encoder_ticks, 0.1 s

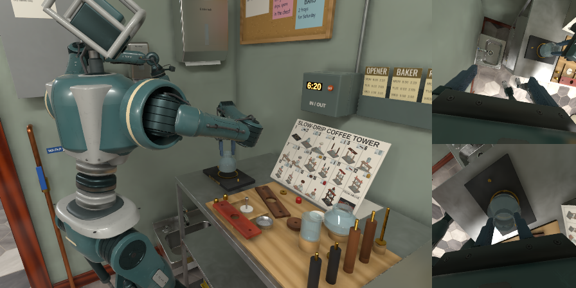R joints 69 21 -71 75 -112 95 0, 536 -100 130, 1 0 -100, 77 -64 0, 43. L joints 136 46 -130 97 -60 65 -164, 511 226 349, 24 -19 -95, -40 -91 8, 110. Torso joints 444. Base. Camera -385 -722 566, 76 56 -33, 59 -81 -2
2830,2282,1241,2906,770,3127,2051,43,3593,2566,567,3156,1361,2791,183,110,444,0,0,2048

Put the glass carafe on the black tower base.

2826,2288,1242,2911,769,3120,2050,32,3593,2567,567,3156,1361,2791,183,110,444,0,0,2048
